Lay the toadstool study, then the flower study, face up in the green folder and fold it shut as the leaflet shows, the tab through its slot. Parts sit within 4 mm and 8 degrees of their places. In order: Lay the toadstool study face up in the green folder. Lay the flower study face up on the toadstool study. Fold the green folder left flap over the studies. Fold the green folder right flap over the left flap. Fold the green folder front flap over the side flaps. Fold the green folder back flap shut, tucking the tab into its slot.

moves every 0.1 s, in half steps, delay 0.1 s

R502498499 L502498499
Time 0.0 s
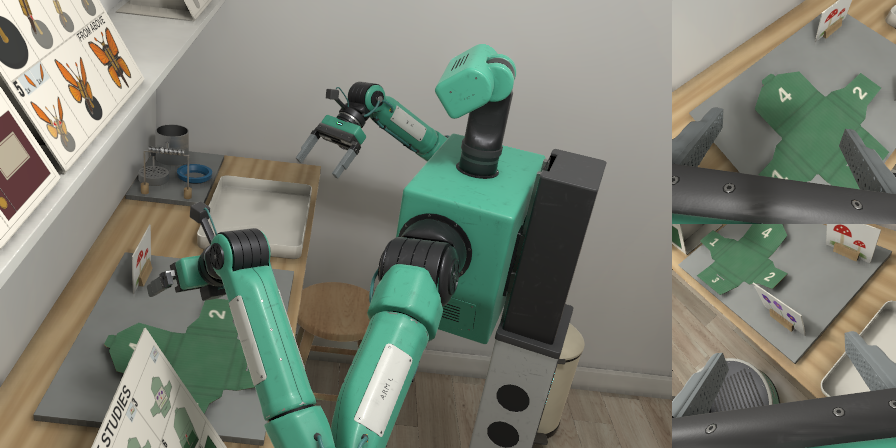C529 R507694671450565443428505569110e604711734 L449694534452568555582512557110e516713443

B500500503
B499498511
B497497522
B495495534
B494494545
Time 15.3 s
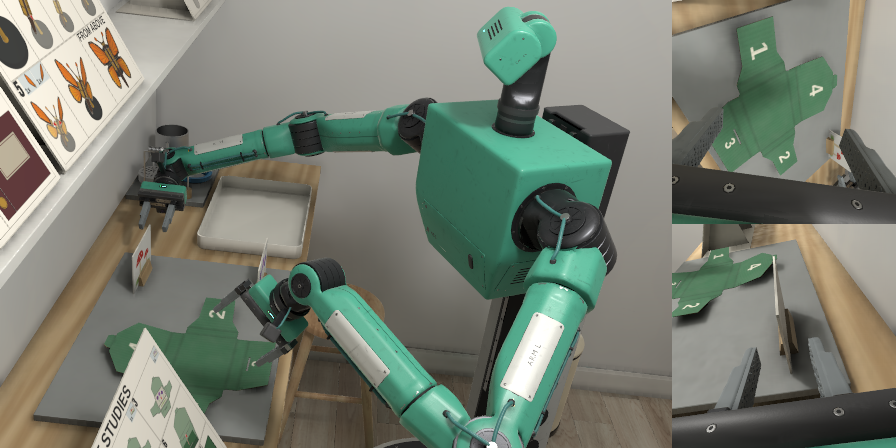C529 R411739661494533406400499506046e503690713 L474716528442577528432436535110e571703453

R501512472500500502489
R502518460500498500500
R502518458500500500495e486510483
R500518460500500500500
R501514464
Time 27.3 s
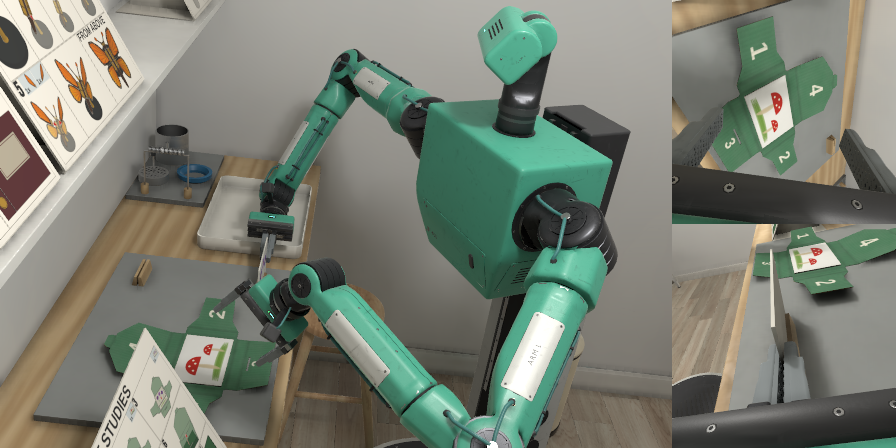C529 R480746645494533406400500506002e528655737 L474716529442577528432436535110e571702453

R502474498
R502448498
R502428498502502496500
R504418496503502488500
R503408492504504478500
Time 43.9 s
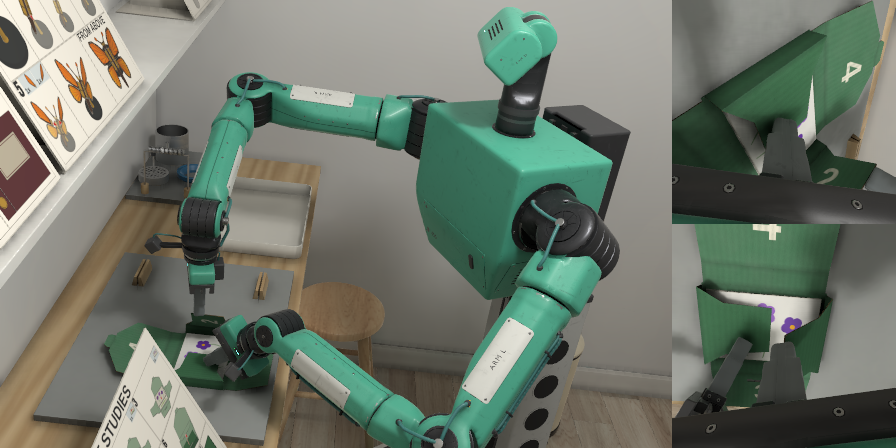C529 R453735571499600499480500598000e467651659 L458755557437568538442427536000e564723477

R501518510 L502506498500500498500
R501518508
R502512504
R502504502498500498500
R502504500484500495500
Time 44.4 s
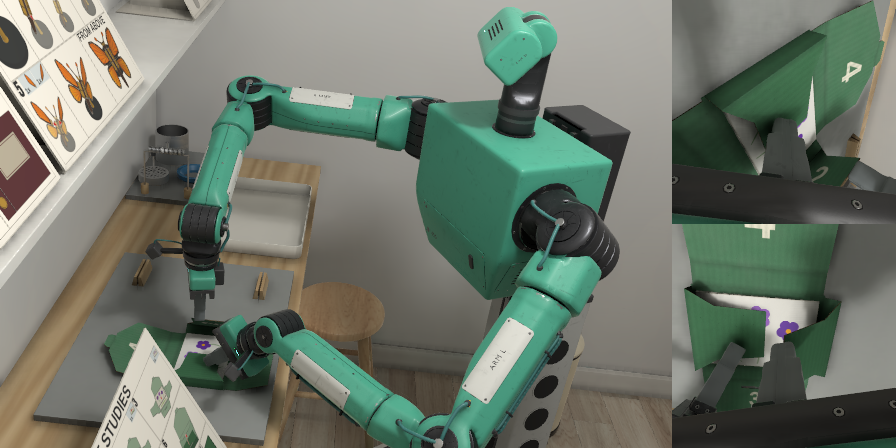C529 R453739573500600499479500598000e467654660 L458755557437568538442427536000e564723477

R500506498469500495500
R500508500463500493500
R500510500461500492500
R502516496461500492500
R499518492461500492500
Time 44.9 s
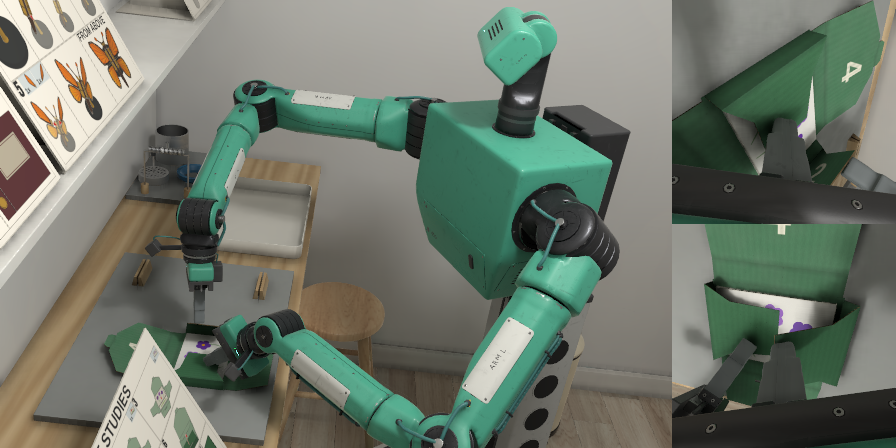C529 R452741572506596471480529594000e471660673 L458755557437568538442427536000e564723477

R499520490461500492500
R499522490461500492500
R499524492461500492500
R499522492463500493500
R499524494469500495500
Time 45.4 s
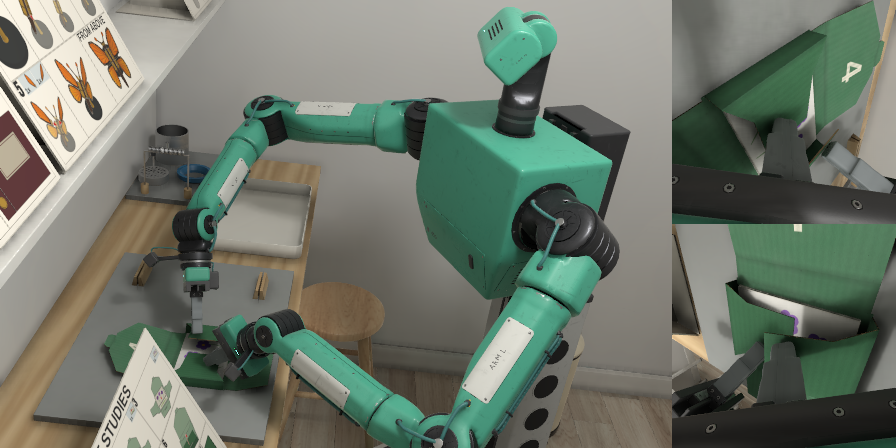C529 R451747570512579440484561577000e477672685 L458755557437568538442427536000e564723477

R502526496480500496500
R502526496490502497500
R501520492
R503510488
R503504484
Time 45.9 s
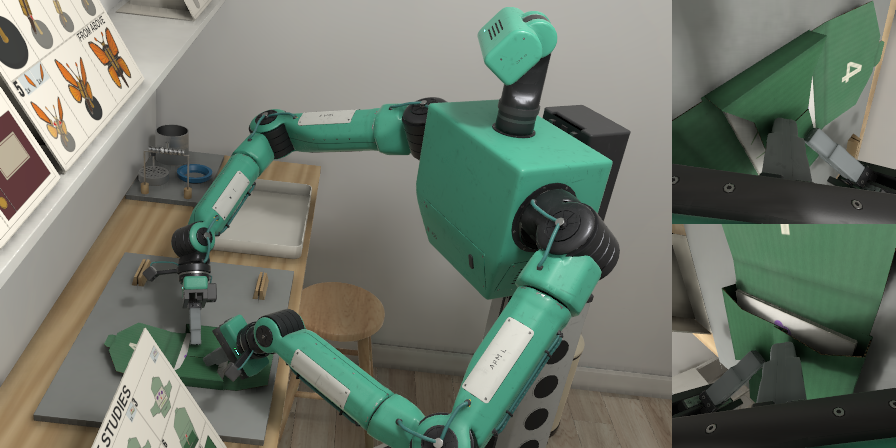C529 R451752569514570430486571569000e480682687 L458755557437568538442427536000e564723477

hold
R503504494500498500500
R502504496
hold
hold
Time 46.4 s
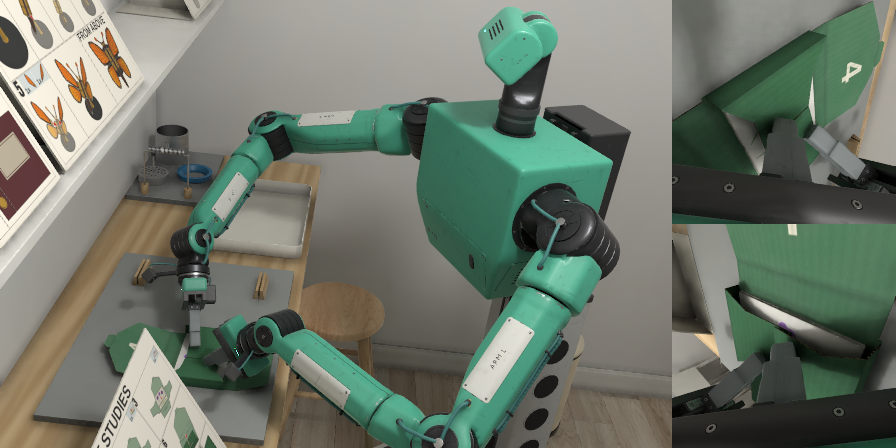C529 R451752568514570430485571568000e480682686 L458755557437568538442427536000e564723477

R502506498
L502502500
R502506500 L504486500
L510468497e495484486
L537464487e513486471
L568476478
L592490472
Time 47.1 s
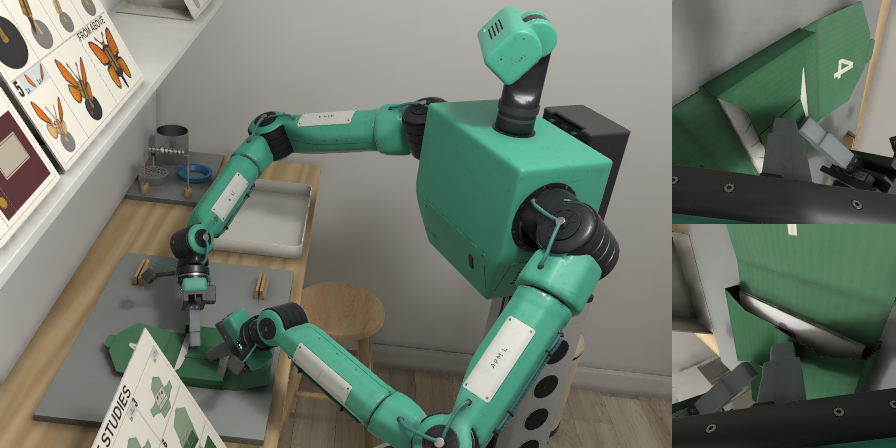C529 R451752568514570430485572568000e480683686 L460751557437568537442427536000e564721474

L602494471500502500510
L606500470500502500507e584500450
L596506473500500500520e580496457
L565522486e558502477
L532532497
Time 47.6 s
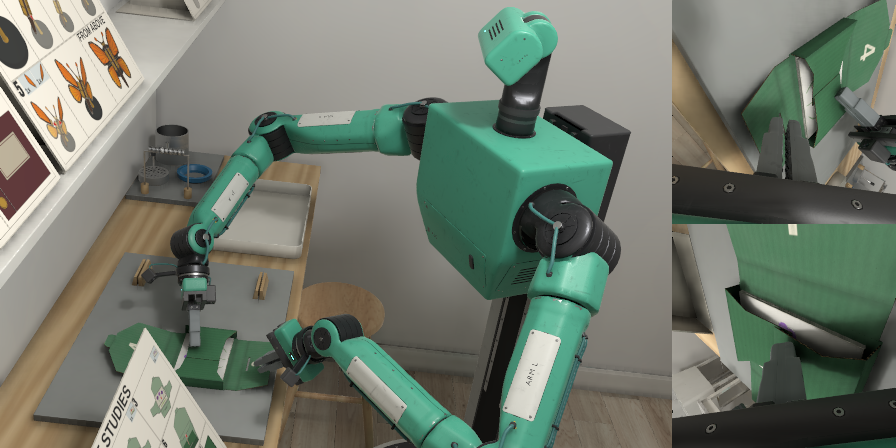C529 R451752568514570430485572568000e480683686 L484749549438569538442427536004e585722462

L510524501
L502508502
hold
R502506500
hold
hold
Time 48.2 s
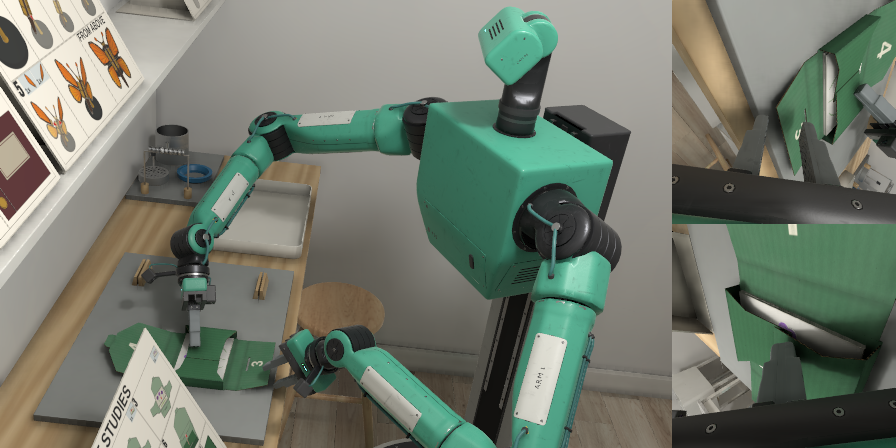C529 R451752567514570430485572568000e480683686 L491754548438569537442427536030e589723462

hold
hold
L500500502
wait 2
L502498500
hold
L500500500
L490504505
L479508508
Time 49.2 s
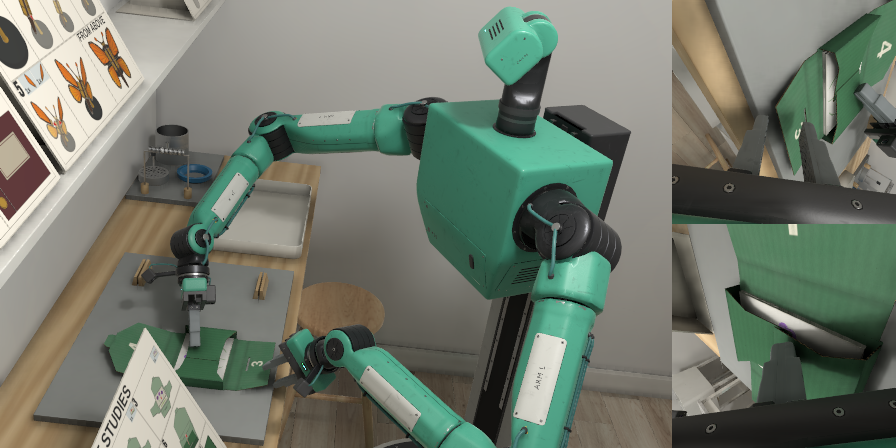C529 R451752567514570430485572568000e480683686 L490754549438569537442427536030e589723462

L472500507
L474488502
L476476502
L474466500e468486499
L470460501e462482497
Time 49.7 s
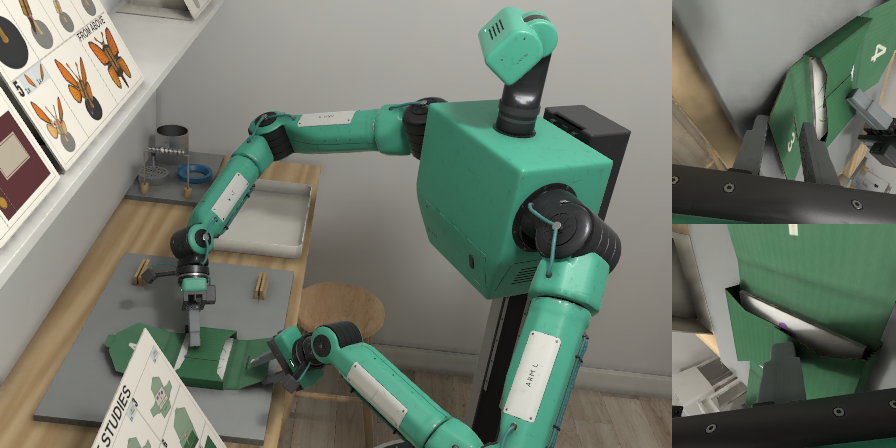C529 R451752567514570430485572568000e480683686 L485754550438569538442427536030e583724465

L462458501e458480502
L450458503e451480509
L442460503e447480513
L444474503e451484515
L450488503e461488514
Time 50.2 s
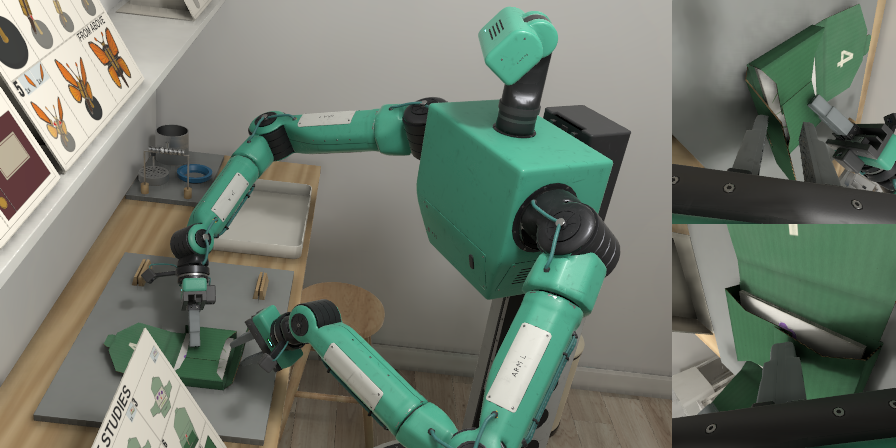C529 R451752567514570430485572568000e480683686 L472743551438569538442427536030e571719466

L455506496
L461520492500500502491
L479522486
L497518486500500500484
L507516485
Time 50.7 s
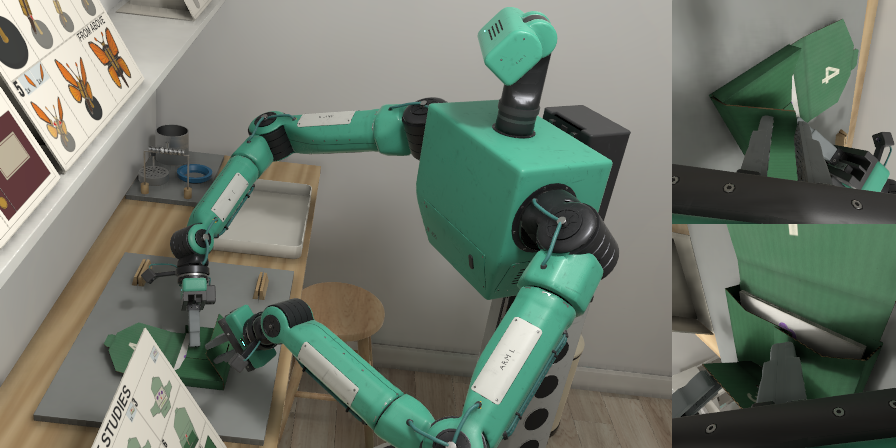C529 R451752567514570430485572568000e480683686 L461744550437568538442427536021e565717469

L509516485500500500494
L509518485
L507516485500500500495
L505518488
L501518490
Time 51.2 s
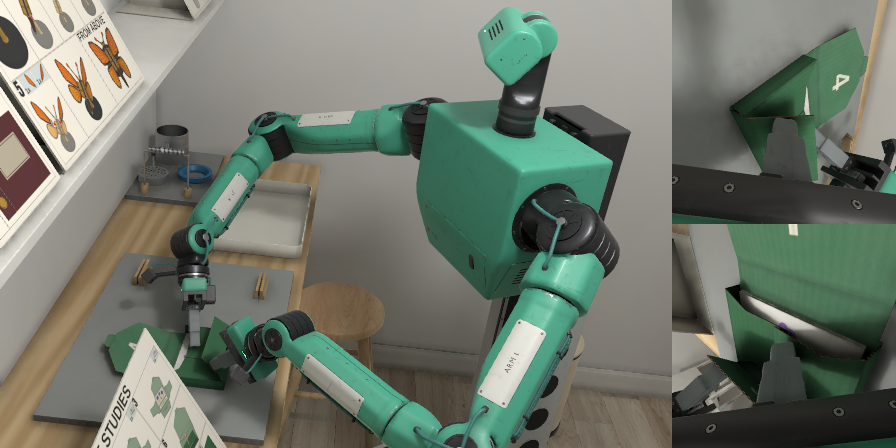C529 R451752567514570430485572568000e480683686 L463748547438568538442427536000e569718467

L499520494
L500522496
L500520498
L500518498
hold
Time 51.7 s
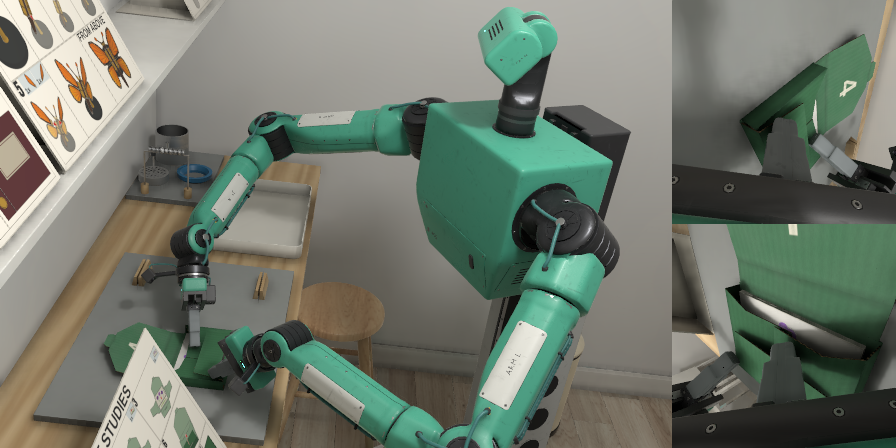C529 R451752567514570430485572568000e480683686 L462752545437568538442427536000e570719468

hold
L506512497e498498498
R502504500 L508512497e502498498
R502486502 Le502500500
R496466502502502500510 L508512497
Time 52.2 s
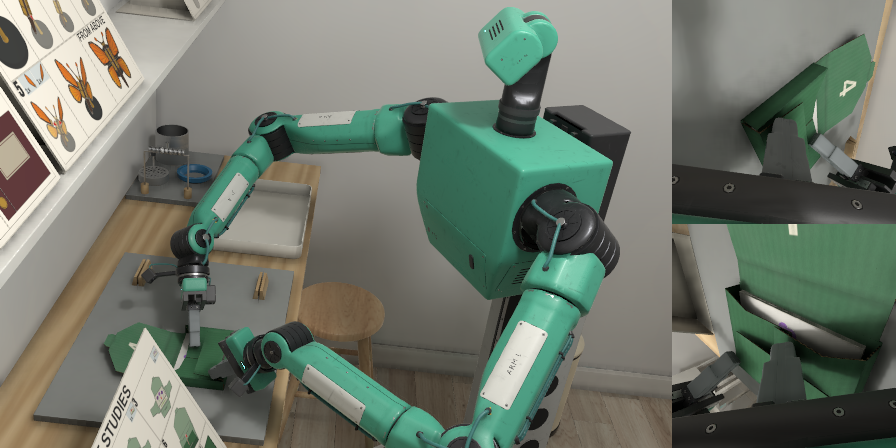C529 R451752567514570430485572568000e480683686 L462752545437567539443426536000e570719467

R470458505500506500508
R440464507496512500515
R413476512494516501500e495496492
R397484515494520501508
R391484514494522501500
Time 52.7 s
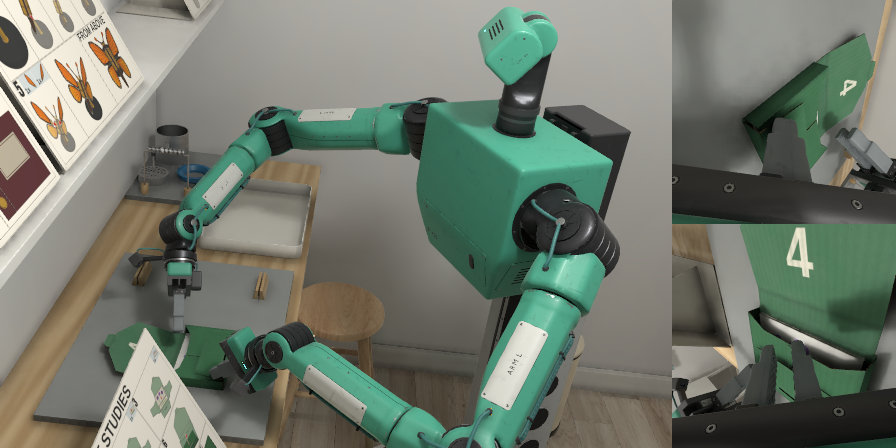C529 R439745570509568427491573568015e479680687 L463752545437567539443426536000e571719467

R391488514494522501507
R397504511494520501500
R411522510494516501500
R442538503
R474542496500504500500
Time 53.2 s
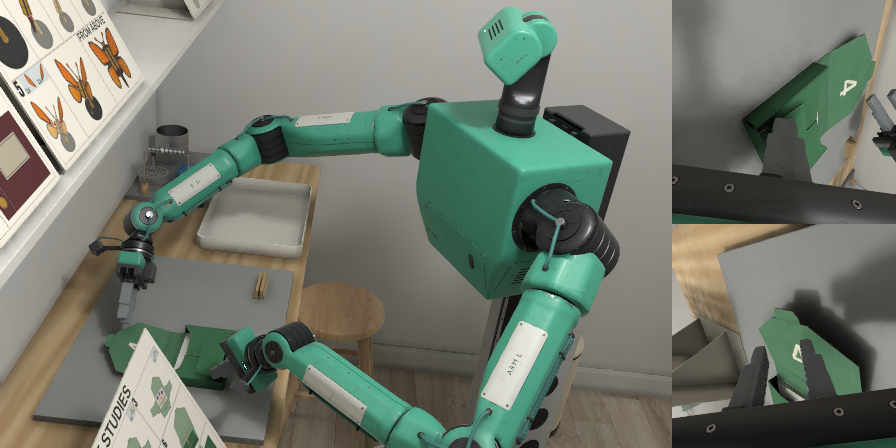C529 R414744573497564424502577564030e478684679 L463752545437567539443426536000e571719467

R493528495
R500508498
hold
hold
hold
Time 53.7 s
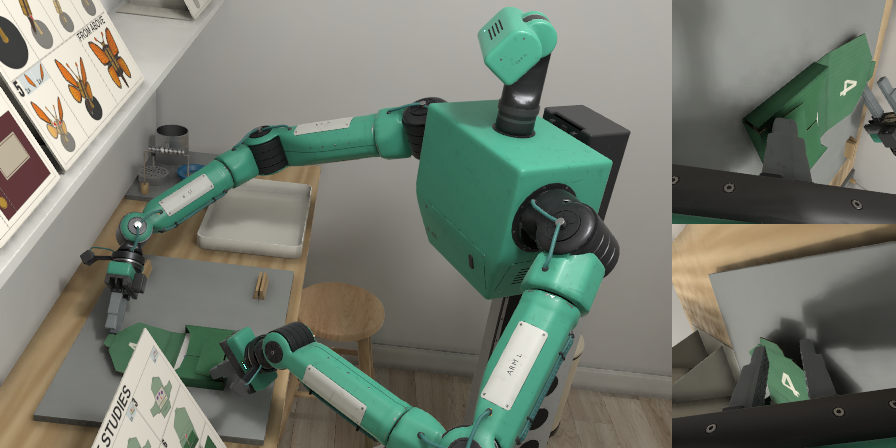C529 R408751573495564423504577564030e477688675 L463752545437567539443426536000e571719467

hold
R498504482
R497510466
R500508456
R500500460500500504500
R502490474499496514500
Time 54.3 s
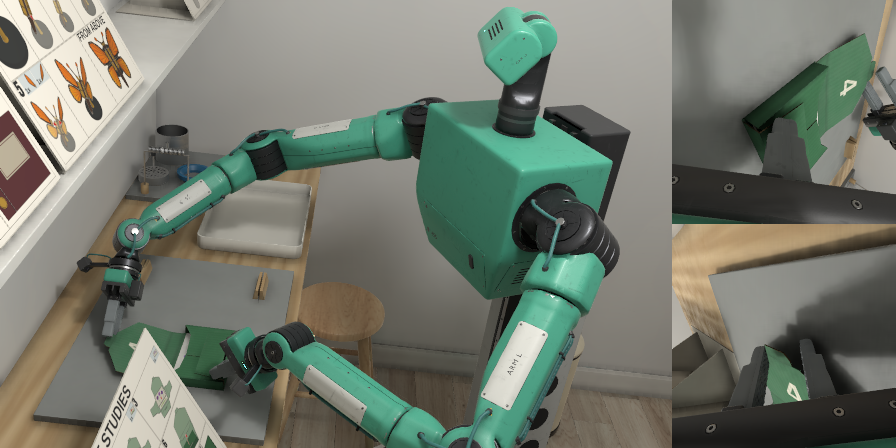C529 R407753568495564423504577564030e476689670 L463752545437567539443426536000e571719467

R505486488500494524500
R508482499499492532500
R508480503498490538500
R511478507493488537500
R512472505489488535500
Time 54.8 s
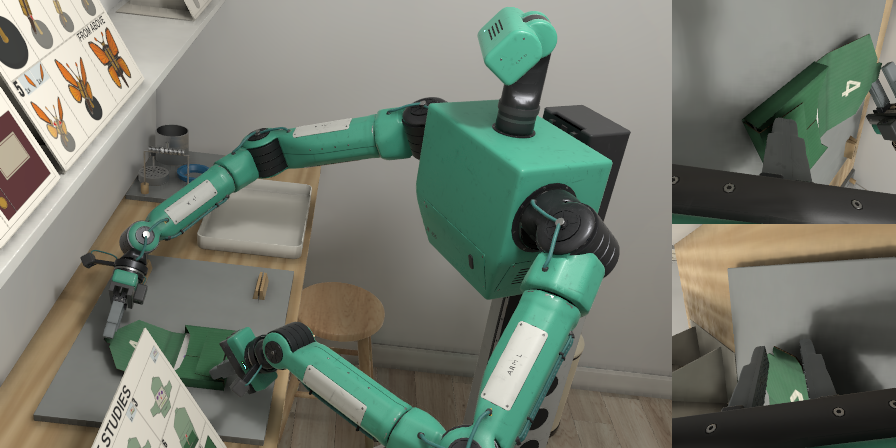C529 R408749565485561422483576563030e477688673 L463752545437567539443426536000e571719467

R516468503483488532500
R518464498477486530500
R520466498474486528500
R520466500474484526500
R522468500476482524500
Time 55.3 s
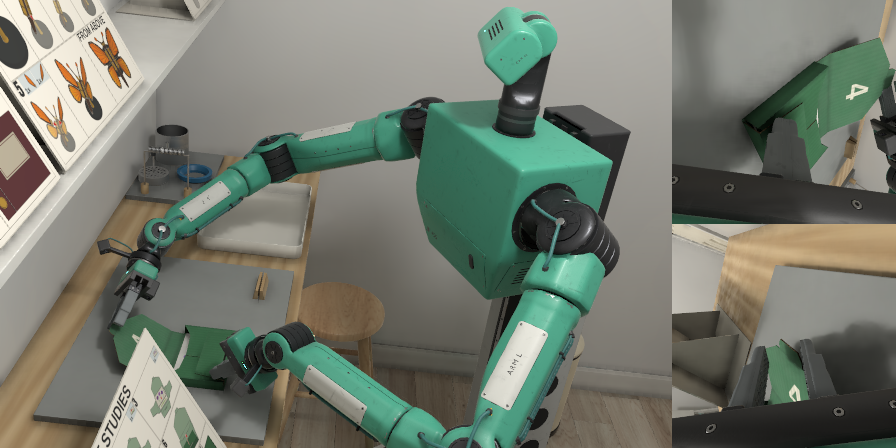C529 R411742566479545413456575550030e484697682 L463752545437567539443426536000e571719467

R524468500476482524500
R526470500474480524500
R526472502476478524500
R524474502478478524500
R520476500480482520500
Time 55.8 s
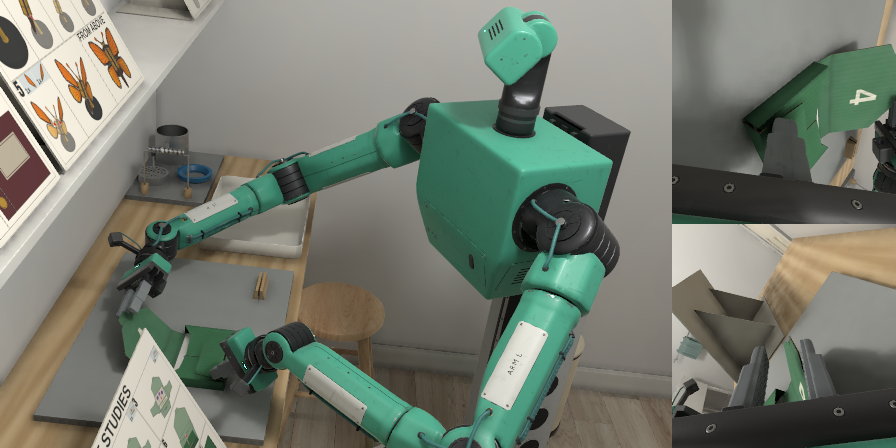C529 R417734566486521403433570525030e493711682 L463752545437567539443426536000e571719467

R514486499487490511500
hold
hold
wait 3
R502500498
R502500496
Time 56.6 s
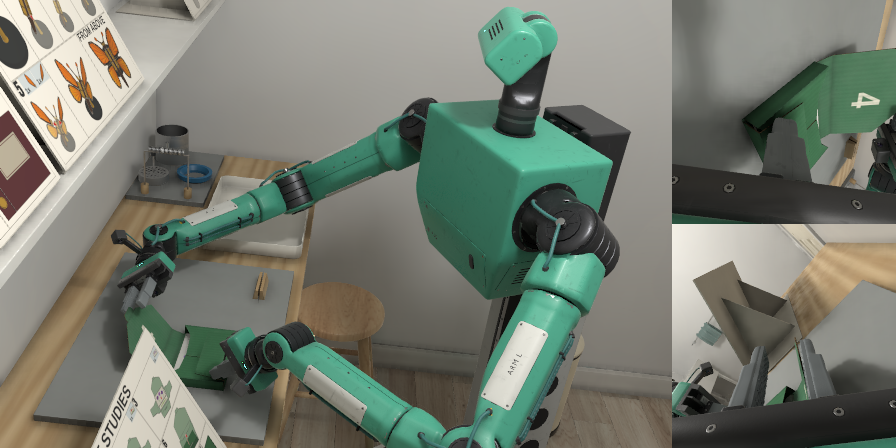C529 R420731567494509401423563510030e496715680 L463752545437567539443426536000e571719467

hold
hold
hold
R496500498497494508494
R492502497495490514482
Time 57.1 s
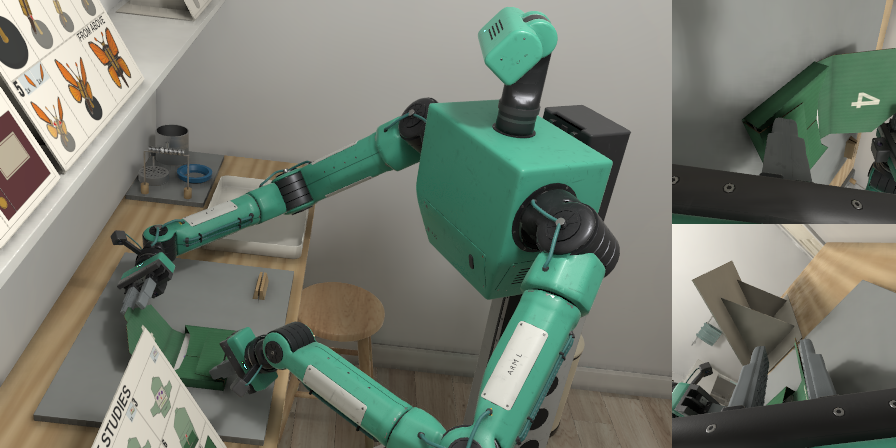C529 R420731566495508400423563509030e496715679 L463752545437567539443426536000e571719467

R492504497497492510500
R494504499498498504488
R494504501
R494504501500500500500
hold
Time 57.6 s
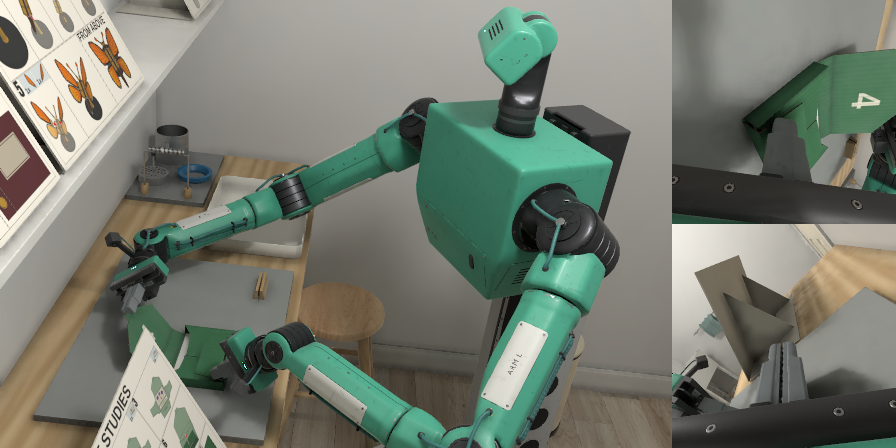C529 R418732566499506400419558505000e494716674 L463752545437567539443426536000e571719467

R500500500
hold
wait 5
R502498502501500516500
R504498502501500530500
R506498499501500536500
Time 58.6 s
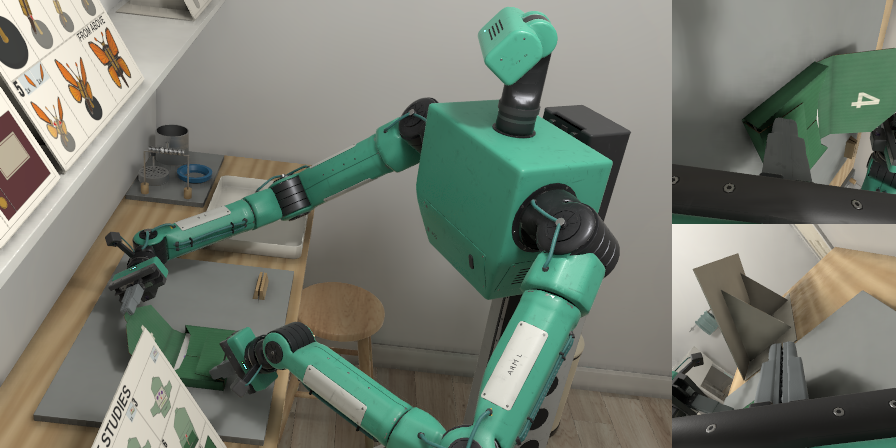C529 R417733566498506400415552505000e494717674 L463752545437567539443426536000e571719467

R508498499502500540500
R508498499502500540500
R508498499502500540500
R508498499501500538500
R508500499501500538500
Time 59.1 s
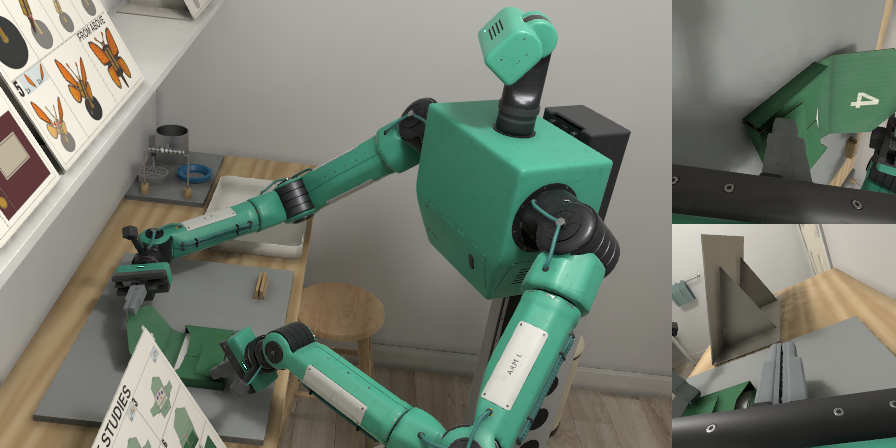C529 R419732566495507400402518506000e497719675 L463752545437567539443426536000e571719467

R508500499502500540500
R508500499502500540500
R508500499501500538500
R508502499501500538500
R510502499502500540500
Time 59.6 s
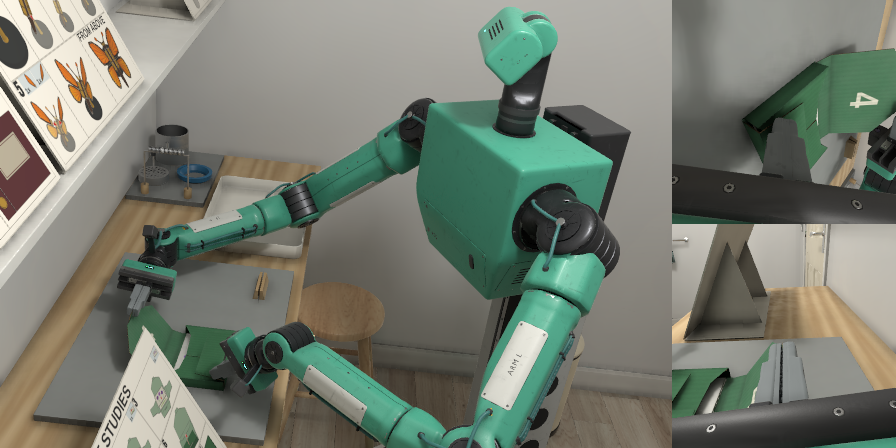C529 R420732566492507401402483507000e500722675 L463752545437567539443426536000e571719467

R510502499502498540500
R508502499501498538500
R508500499501500538500
R508502499502500540500
R508502499502498540500
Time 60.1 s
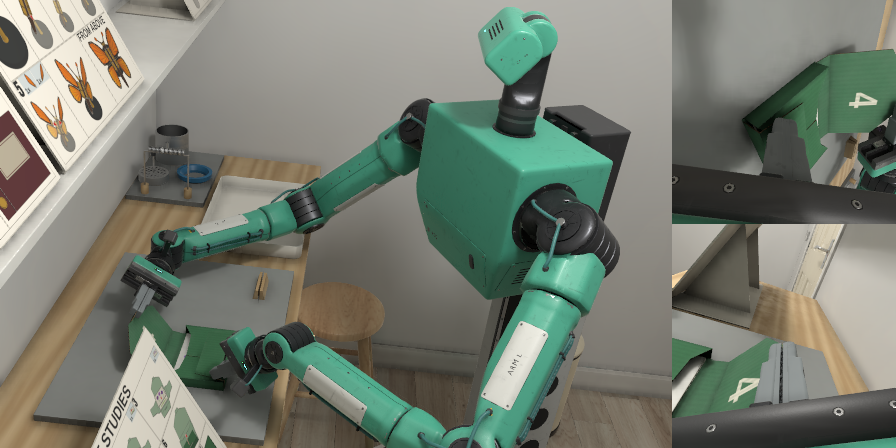C529 R422733566489506401415448506000e503725675 L463752545437567539443426536000e571719467

R508502497501498538500
R508502497501498538500
R508502497502498540500
R508502497502498540500
R508504499501498538500
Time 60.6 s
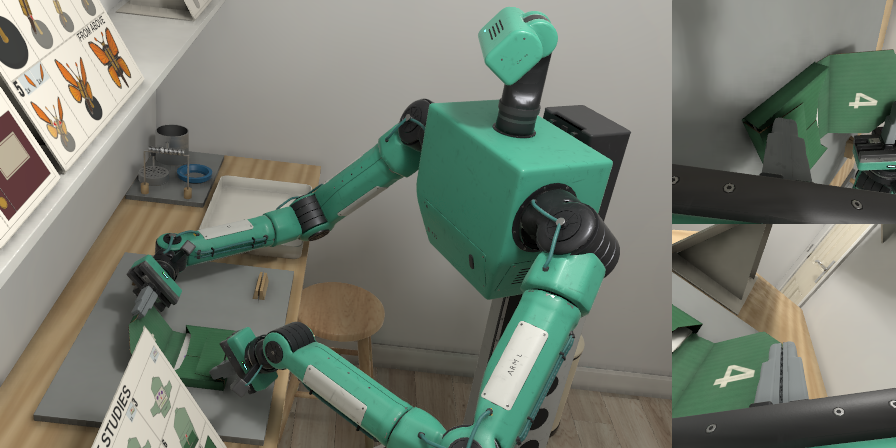C529 R423734566487505401439421504000e507729673 L463752545437567539443426536000e571719467

R506504499501498538500
R506504497501498538500
R506502497501498536500
R506502497500498522500
R508498499
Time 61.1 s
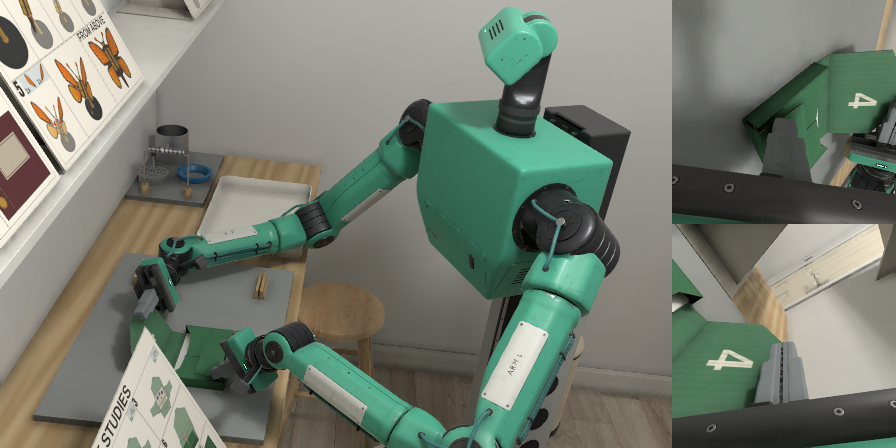C529 R423734566485502401466406503000e510732670 L463752545437567539443426536000e571719467

R524482498
R546468498500498496500
R564462496499498494500
R572466495497498494500
R576476495e526500542
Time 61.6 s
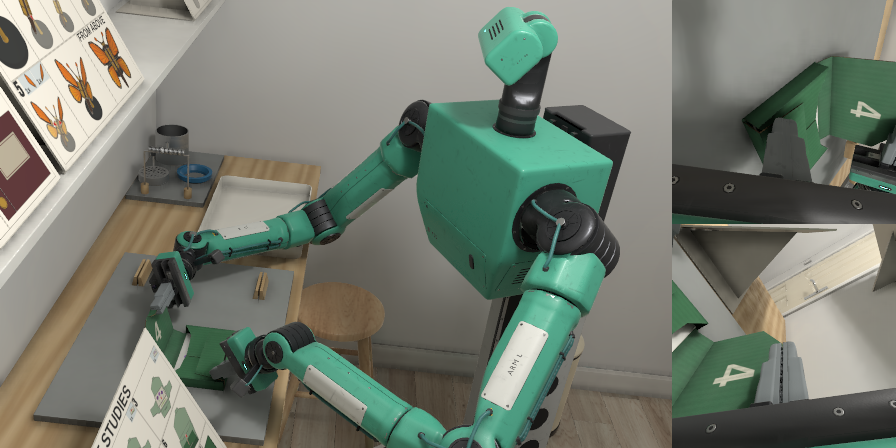C529 R431730566485502401468405502000e514733676 L463752545437567539443426536000e571719467

R578486497e528500540
R568494496e527502528
R554500497e524506516
R530500499e512506505
Re504504498
